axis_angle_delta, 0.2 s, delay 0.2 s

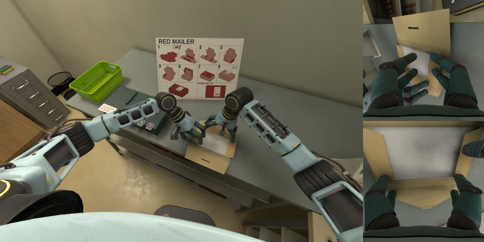R 498 -93 825, 2 10 -99, 24 97 10, 112, tips 19 -72 127, 19 67 130, -19 67 129, -19 -68 129. L 433 -2 844, -15 -62 -77, 18 74 -64, 24, tips 19 20 131, 19 -20 131, -19 -20 131, -19 26 133. Base. Head 10 54. Camera 125 13 1396, 57 10 -81, 18 -98 0

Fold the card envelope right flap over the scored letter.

right position: 0.1 0.3 -0.6; rotation: -0.98 0.14 0.12 3.0; thumb: 0.0 0.2 0.2; index: 0.0 0.3 -0.1; middle: 0.0 0.3 0.0; ring: 0.0 -0.2 -0.1
left position: 0.0 0.1 0.1; rotation: -0.02 -0.18 -0.98 0.1; gripper: 2.4; index: 0.0 0.0 0.0; middle: 0.0 0.0 0.0; ring: 0.0 -0.6 -0.2
base: 0.0 0.0 0.0
